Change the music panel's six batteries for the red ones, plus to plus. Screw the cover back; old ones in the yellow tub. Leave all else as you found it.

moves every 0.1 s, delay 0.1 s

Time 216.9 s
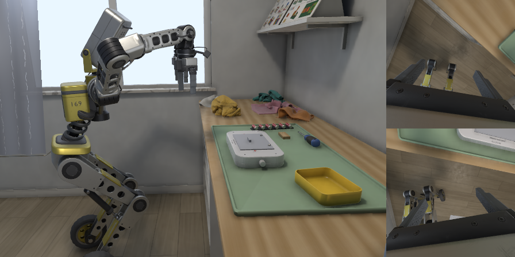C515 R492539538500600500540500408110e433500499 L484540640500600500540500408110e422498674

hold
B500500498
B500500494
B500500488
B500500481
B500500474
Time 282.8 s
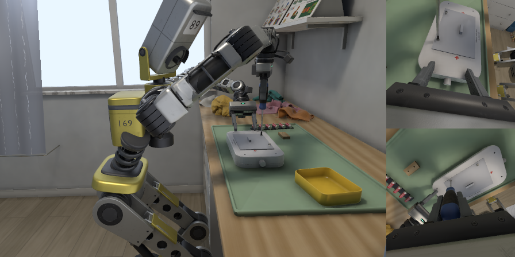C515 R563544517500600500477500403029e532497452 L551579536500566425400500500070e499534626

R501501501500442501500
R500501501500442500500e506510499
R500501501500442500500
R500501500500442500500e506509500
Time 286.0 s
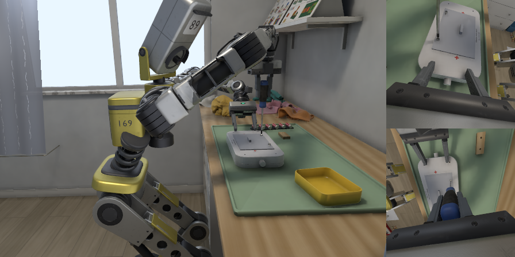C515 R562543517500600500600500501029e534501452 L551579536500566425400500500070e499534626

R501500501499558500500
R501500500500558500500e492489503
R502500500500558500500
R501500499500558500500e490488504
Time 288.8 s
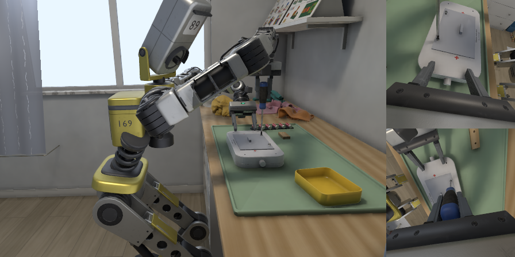C515 R562544517500600501600500505029e536504452 L551579536500566425400500500070e499534626

R500502500500441500500
R500502499500441500500e505509500
R501502499500441500500
R501502499500441500500e503506500
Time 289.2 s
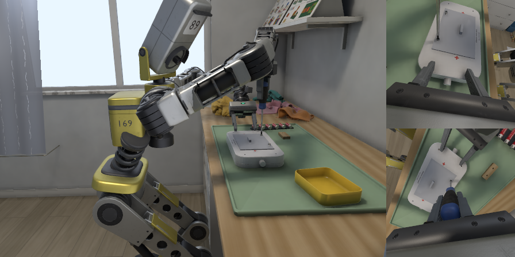C515 R562544517500600500561500580029e538508452 L551579536500566425400500500070e499534626

R501502499500441500500e500499499
R501502499500441500500
R501502499500445500500e502504500
R501502500500465500500
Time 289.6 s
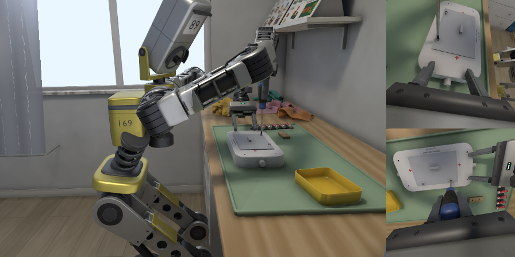C515 R562544517500600500479500598029e539510451 L551579536500566425400500500070e499534626

R501502500500487500500
hold
hold
R501499500
R501496501499503500500e495491501
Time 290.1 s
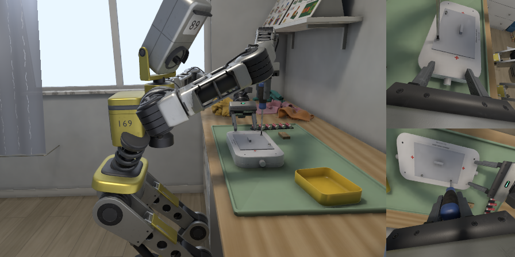C515 R562544517500600500459500591029e539510451 L551579536500566425400500500070e499534626

R500495501499524500500e492484501
R500498501500546500500e493486500
R501500501500556500500
R501500501500558500500e495491501
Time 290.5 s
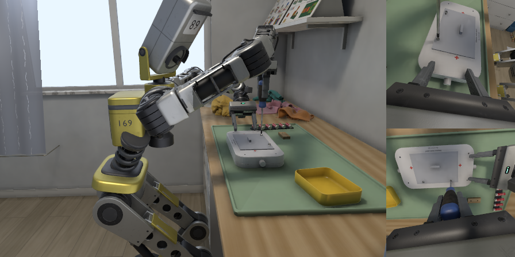C515 R562543517500600500493500600029e537505452 L551579536500566425400500500070e499534626

R501500501499558500500
R501500501500558500500e494490502
R501500501500558500500
R501500501500558500500e492489502
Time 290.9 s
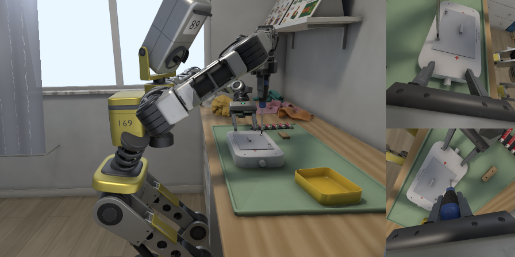C515 R562543517500600500572500570029e535502452 L551579536500566425400500500070e499534626

R502500501500558500500
R502500500500558500500
R502500500500558501500
R502500500500558501500e493491503
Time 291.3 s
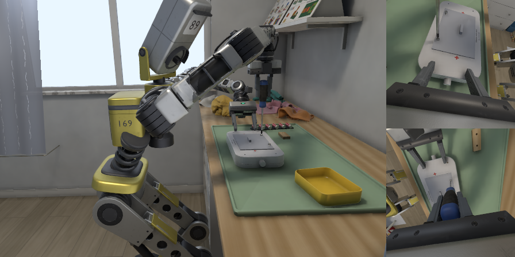C515 R562543517500600500600500490029e532498453 L551579536500566425400500500070e499534626

R501500500500558500500
R501501499500558500500e491489503
R501501499500558500500
R501500500500558500500e490489506
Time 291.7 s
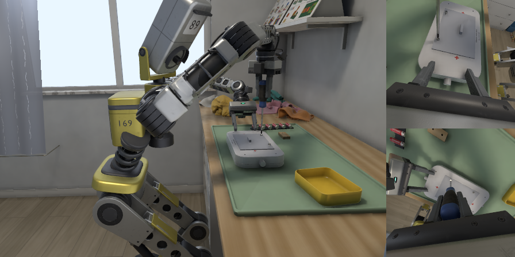C515 R563543517500600500557500418029e529494454 L551579536500566425400500500070e499534626

R501500500499558500500
R501500499500558500500e498498501
R500500499500558500500e502501497
R500500499500558501500
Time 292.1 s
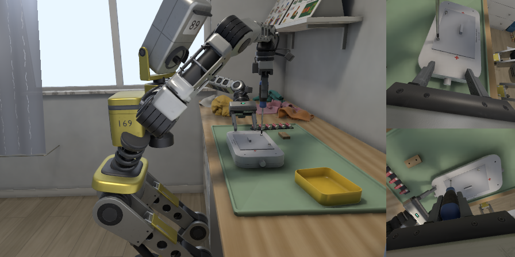C515 R563543517500600500473500404029e525491456 L551579536500566425400500500070e499534626

R500501500500558501500e500500499
R500502500500555500500e502502498
R501504499500534500500
R500505500500508500500e505505496
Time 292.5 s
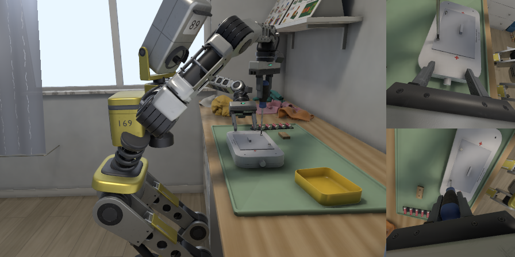C515 R563543516500600500410500457029e526491455 L551579536500566425400500500070e499534626

R501505501500478500500e509509495
R501502501500454500500e510511496
R502502501500444500500
R501502501500441500500e510512496
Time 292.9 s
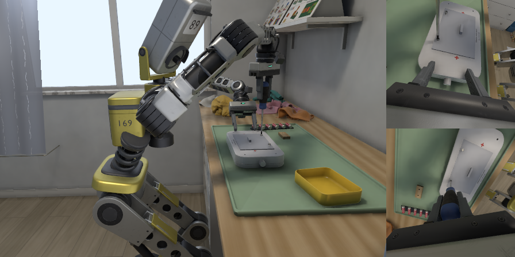C515 R563544517500600500423500437029e529494453 L551579536500566425400500500070e499534626

R501502500500441501500
R501502501500441501500e505508498
R501502501500441501500
R500503501500441500500e506509499
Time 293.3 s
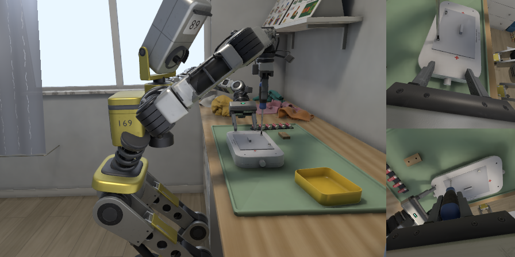C515 R563544517500600500509500400029e533499452 L551579536500566425400500500070e499534626

R500503501500441500500
R500503501500441500500
R500503501500441500500e507510500
R500503500500441501500
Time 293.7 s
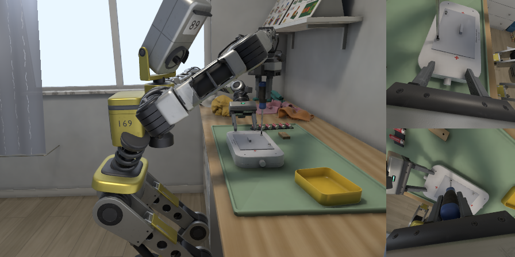C515 R563544517500600500582500443029e536503452 L551579536500566425400500500070e499534626

R500503500500441500500e506509500
R500503500500441500500
R500503500500441500500e505509501
R500503500499441500500
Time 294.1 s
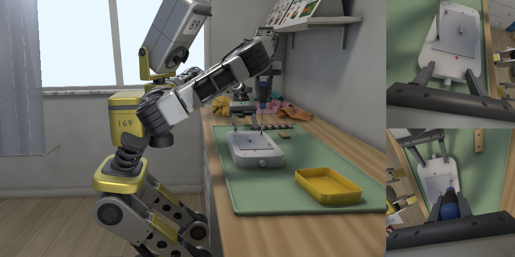C515 R562544517500600501599500515029e537506452 L551579536500566425400500500070e499534626

R500503500500441500500
R500503499500441500500e504506500
R501503499500440500500e499497498
R501503500500440500500
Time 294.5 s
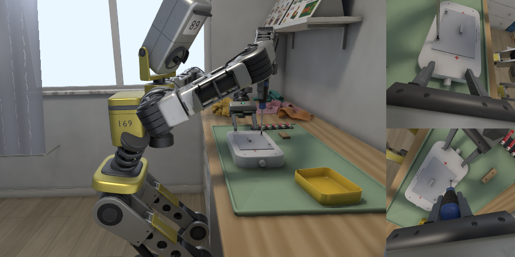C515 R562544517500600501552500586029e539510452 L551579536500566425400500500070e499534626

R501503500499441500500e501503501
R501503500500445500500e499498499
R501503499500465500500
R501503500
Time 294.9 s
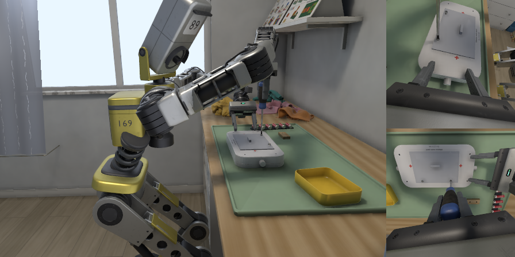C515 R562544517500600500469500595029e539509451 L551579536500566425400500500070e499534626

hold
hold
R501499500
R501496500500503500500
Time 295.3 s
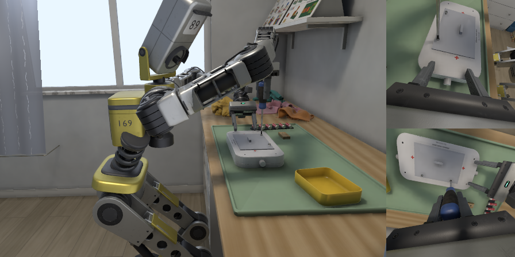C515 R562544517500600500459500591029e539509451 L551579536500566425400500500070e499534626

R501496501500524500500
R500498501499546500500e495491502
R500500501499556500500
R501500501500558500500e495490501
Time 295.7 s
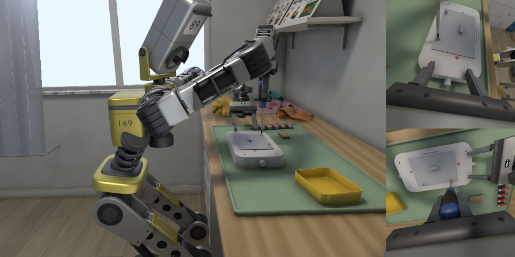C515 R562543517500600500504500600029e538507452 L551579536500566425400500500070e499534626

R501500502500558500500
R501500501500558500500e494490501
R501500501500558500500
R502500500500558500500e493489502
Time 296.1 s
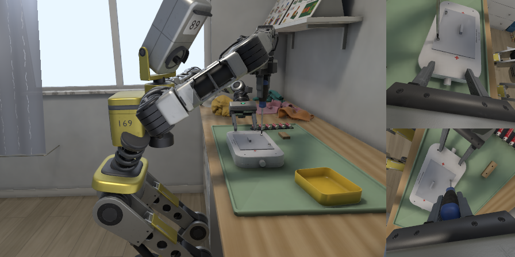C515 R562543517500600500579500562029e535503452 L551579536500566425400500500070e499534626

R502500501500558501500
R501500501500558501500e493490503
R501501500500558500500
R501500499499558500500e491489502
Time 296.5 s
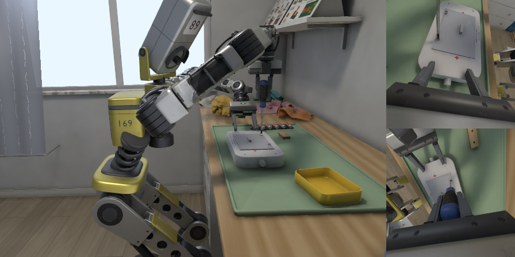C515 R563543517500600500598500479029e533499453 L551579536500566425400500500070e499534626

R502500499500558500500
R502500500500558500500e491489504
R501500500500558500500
R501500500500558500500e490489505
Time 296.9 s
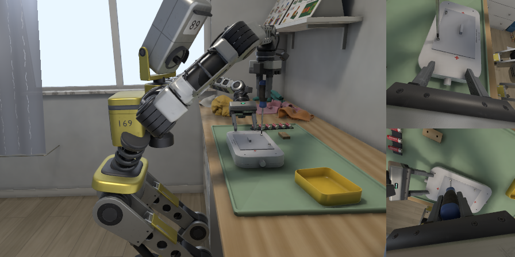C515 R563543517500600500547500412029e529494454 L551579536500566425400500500070e499534626

R501501499500558500500
R501500499500558500500e496495502
R500500499500558500500e500500499
R500500499500558501500e502502498
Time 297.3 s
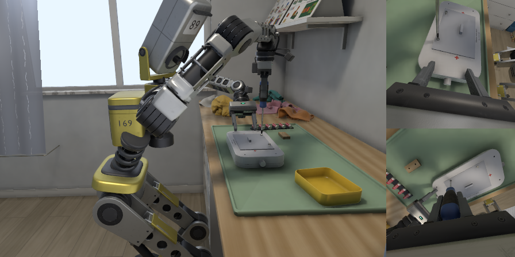C515 R563543517500600500463500407029e525491455 L551579536500566425400500500070e499534626

R500501500500558501500
R500502500500554500500e500500499
R500504500500534500500
R501506500500509500500
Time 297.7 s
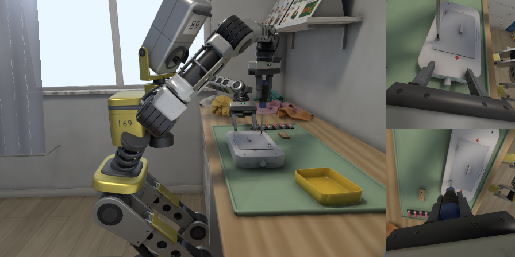C515 R563543517500600500407500462029e525491455 L551579536500566425400500500070e499534626

R501504500500478500500
R501503501500454500500
R501503501500443500500
R501503501500441500500e510512496
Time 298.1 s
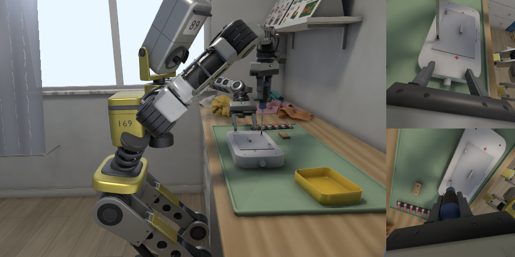C515 R563544517500600500430500429029e528493454 L551579536500566425400500500070e499534626

R501503501500441501500
R502503501500441501500e507509499
R501503501500440501500
R500503501500440500500e506508498
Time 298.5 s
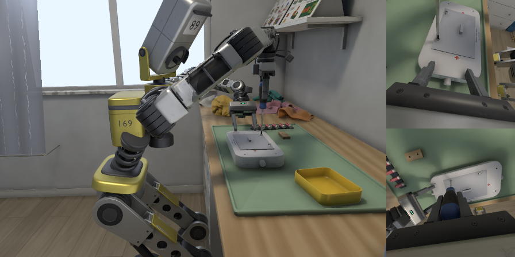C515 R563544517500600500509500400029e532498453 L551579536500566425400500500070e499534626

R500503501500441500500
R500503501500441500500
R501503500500440500500e507511499
R501503500500440501500
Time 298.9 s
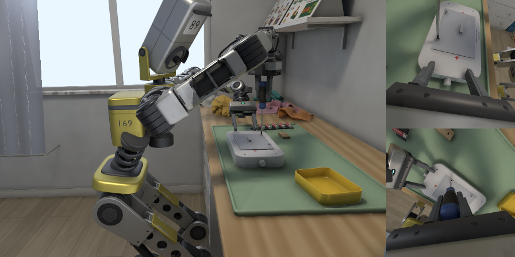C515 R563544517500600500588500452029e535503452 L551579536500566425400500500070e499534626

R500503500500441500500e506509500
R500503500500441500500
R500503500500440500500
R500503500499440500500e505509501
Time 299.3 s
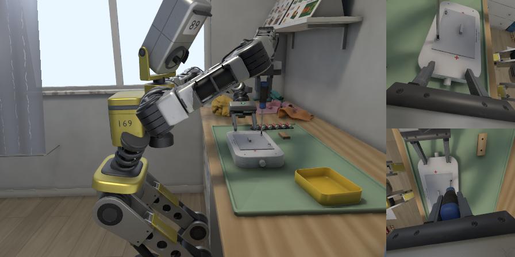C515 R562544517500600501597500526029e537506452 L551579536500566425400500500070e499534626

R500503500500441500500
R500503499500441500500e503506499
R500503499500441500500e500500499
R501503499500440500500e500500499
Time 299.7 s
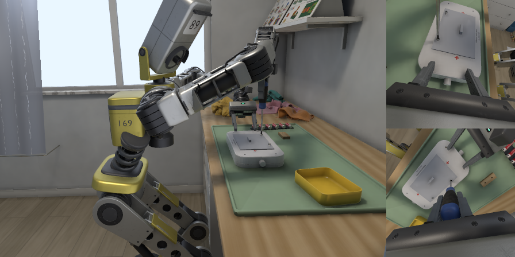C515 R562544517500600501542500591029e539509452 L551579536500566425400500500070e499534626

R501503500500440500500
R501503500500445500500e500500500
R501503500500465500500
R501503500500486500500
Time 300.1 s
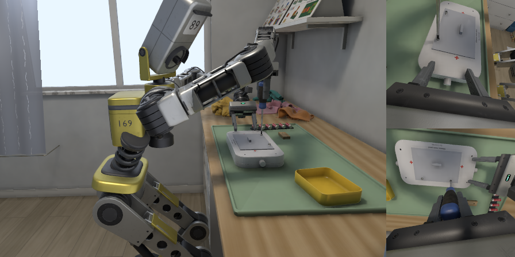C515 R562544517500600500464500593029e539509452 L551579536500566425400500500070e499534626

hold
hold
R501499500
R501496500500504500500
R500496501499524500500e496492502
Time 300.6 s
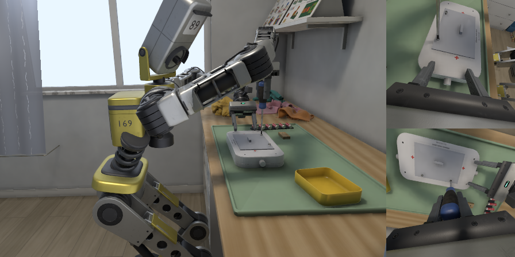C515 R562544517500600500459500591029e539509451 L551579536500566425400500500070e499534626

R500498502499545500500e494489502
R501500502500556500500
R501500501500558500500e495491500
R501500501500558500500
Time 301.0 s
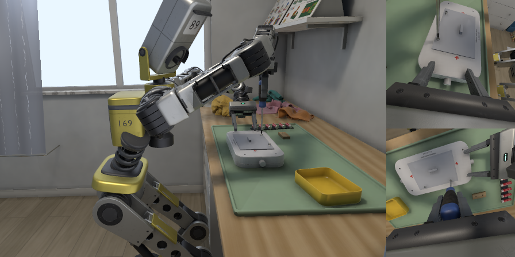C515 R562543517500600500514500599029e537506452 L551579536500566425400500500070e499534626

R501500501500558500500e494490501
R501501501500558501500
R501500500500558501500e493490503
R502500501500558500500
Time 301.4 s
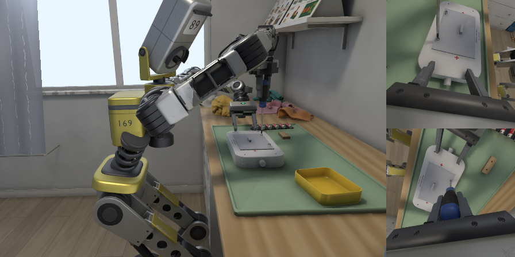C515 R562543517500600500585500553029e535502452 L551579536500566425400500500070e499534626

R502499500499558500500e492489503
R502500500500558500500
R501500500500558500500e492489502
R501500500500558500500
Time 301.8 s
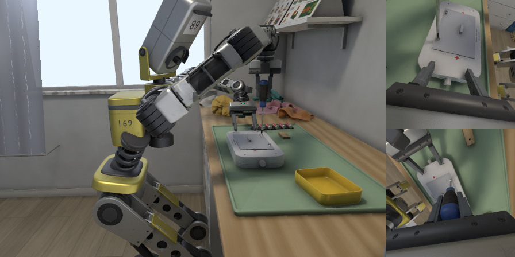C515 R563542517500600500595500469029e531497453 L551579536500566425400500500070e499534626

R501500500500558500500e491489504
R501501499500558501500
R501500499500558500500e489489506
R501500499500558500500e492492503
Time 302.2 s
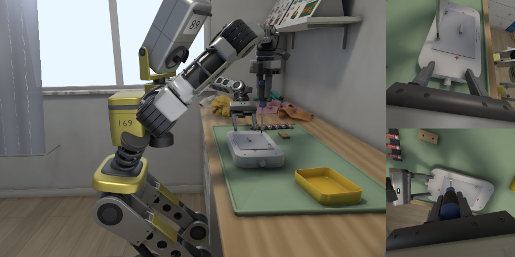C515 R563543517500600500537500407029e528493454 L551579536500566425400500500070e499533626

R501500500500558500500e497497501
R501501499500558501500e500500500
R500500499500558500500e501501499
R500500499500558500500e501500498
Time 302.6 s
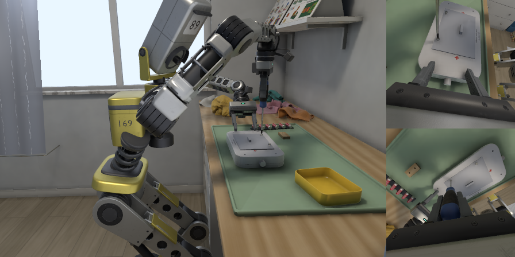C515 R563543517500600500453500412029e525491455 L551579536500566425400500500070e499534626

R500502500500555500500e501500499
R500505500500535500500
R500506500500508500500
R501504500500477500500
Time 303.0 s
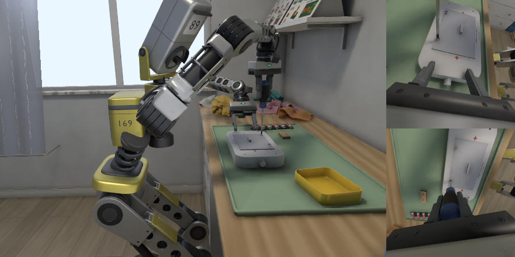C515 R563543516500600500406500465029e526491455 L551579536500566425400500500070e499534626

R502503501500454500500
R502503501500444501500e510511497
R502503501500441501500
R501503501500440500500
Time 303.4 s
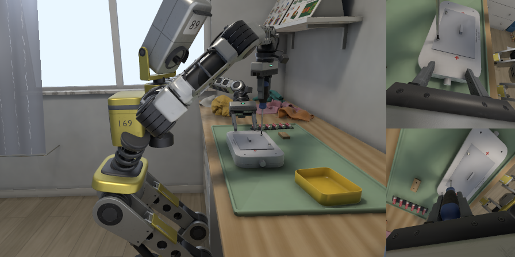C515 R563544517500600500437500422029e529494453 L551579536500566425400500500070e499534626

R501503501500440500500e507510498
R501503501500441500500e504506499
R500503501500441500500
R500503501500440500500e508511499
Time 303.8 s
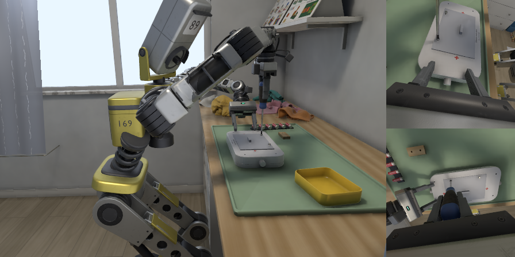C515 R563544517500600500520500402029e532498452 L551579536500566425400500500070e499534626

R500503501500440500500
R500503501499441500500e507510500
R500503500499441500500
R500503500500441500500e507510500
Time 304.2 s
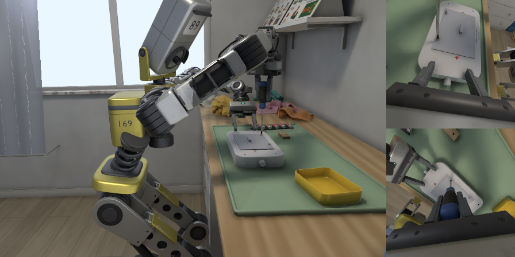C515 R562544517500600500588500452029e535502452 L551579536500566425400500500070e499534626

R501503500500440501500
R501503500499440500500e505510501
R500503500499441500500
R500503499500441500500e504508499
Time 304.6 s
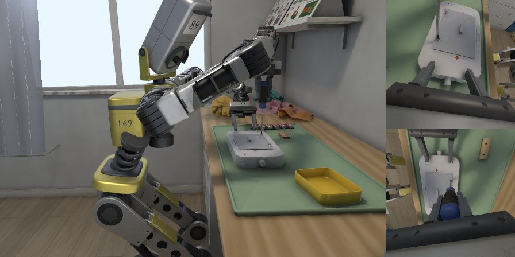C515 R562544517500600500593500537029e537506452 L551579536500566425400500500070e499534626

R500503499500440500500
R500503499500440500500e502502499
R501503500500441500500e500499499
R501503499500441500500
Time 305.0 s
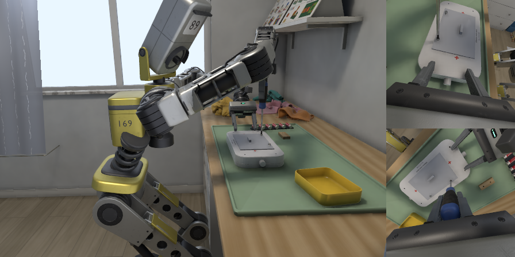C515 R562544517500600500532500595029e539509452 L551579536500566425400500500070e499534626

R501503500500444500500e500501500
R501503500500465500500
R501503500500487500500
hold
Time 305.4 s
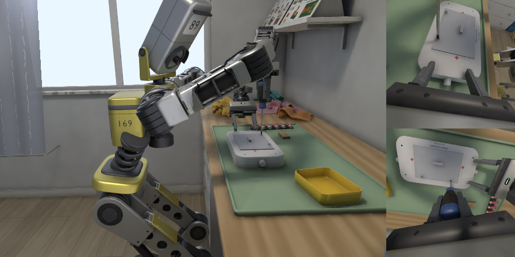C515 R562544517500600500461500592029e539509451 L551579536500566425400500500070e499534626

hold
R501499501
R501496501499503500500
R501496501499523500500e495491502
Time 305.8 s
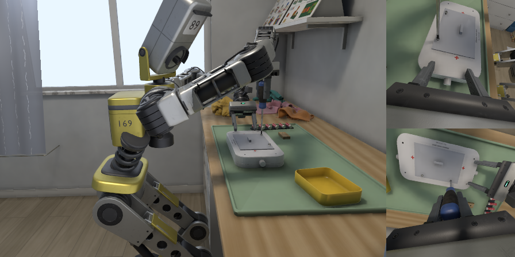C515 R562544517500600500459500591029e539509451 L551579536500566425400500500070e499534626

R500498501500545500500e494489500
R501499501500556500500
R501500501500558500500e495491500
R501501501500558500500
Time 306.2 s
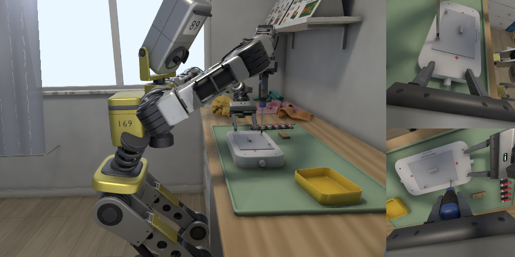C515 R562542517500600500514500599029e537505452 L551579536500566425400500500070e499534626

R501500501500558500500e494490501
R501500501500558500500
R501500501500558500500e493489503
R501500500500558501500
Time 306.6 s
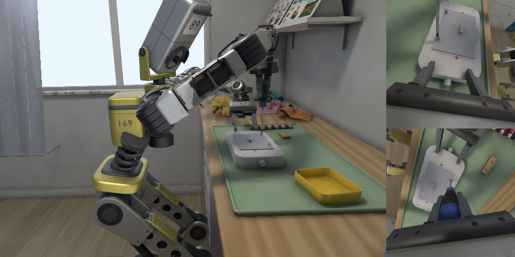C515 R562542517500600500585500553029e534501452 L551579536500566425400500500070e499534626

R502500500500558501500e492489503
R502500500500558500500
R501500500500558500500
R501501500500558501500e491490504
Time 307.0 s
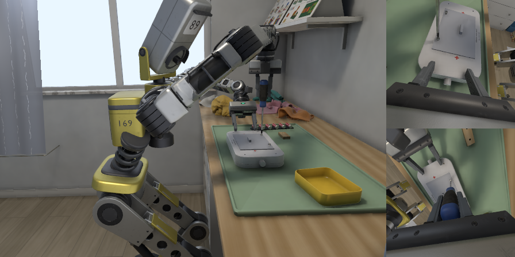C515 R563542517500600500595500469029e531496453 L551579536500566425400500500070e499534626

R502500500500558500500
R501500500499559500500e490489506
R501500499500558500500
R501500499500558500500
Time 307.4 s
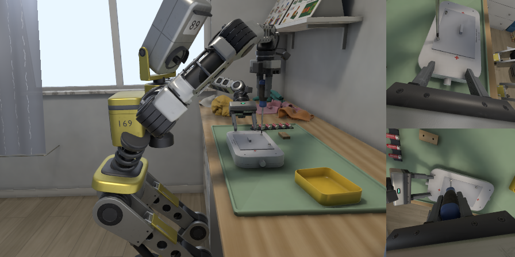C515 R563542517500600500537500407029e527492455 L551579536500566425400500500070e499534626

R500500499500558500500e499499500
R500500500500558501500
R501501499500558501500e501500499
R500501500500558500500e502501498
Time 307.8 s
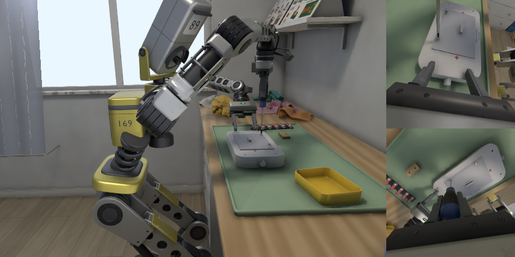C515 R563542517500600500453500412029e525490455 L551579536500566425400500500070e499534626

R500502500500554500500
R500504500500534500500
R500506500500509500500
R501504500500478500500
